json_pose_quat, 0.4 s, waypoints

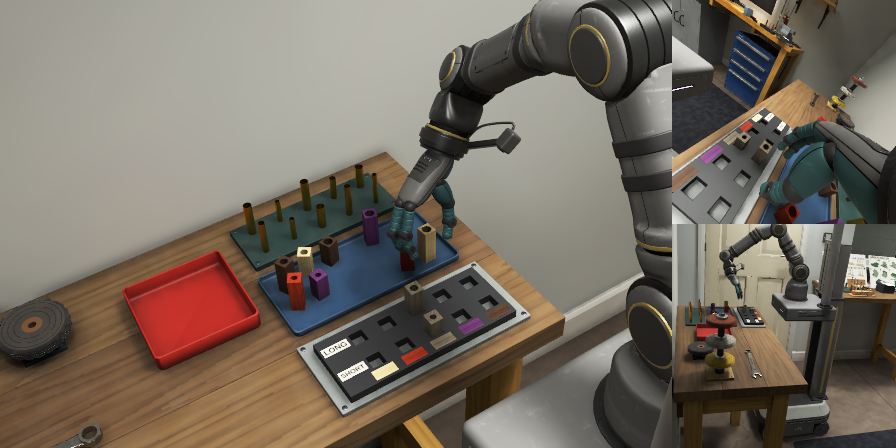R 409 63 925, -24 0 -97, -1 100 0, 44, tips 13 12 104, 20 70 105, 5 67 105. Base. Camera -247 513 1673, 67 -33 -67, -50 -86 -8
{"arm": {"position": [0.409, 0.063, 0.925], "rotation": [0.122, 0.007, -0.993, 0.000], "gripper": 0.044, "thumb": [0.013, 0.012, 0.104], "index": [0.020, 0.070, 0.105], "middle": [0.005, 0.067, 0.105]}, "base": [0.000, 0.000, 0.000]}

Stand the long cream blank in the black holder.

{"arm": {"position": [0.467, 0.025, 0.907], "rotation": [0.003, 0.033, -0.999, 0.002], "gripper": 0.035, "thumb": [0.013, 0.018, 0.104], "index": [0.020, 0.064, 0.105], "middle": [0.005, 0.062, 0.105]}}
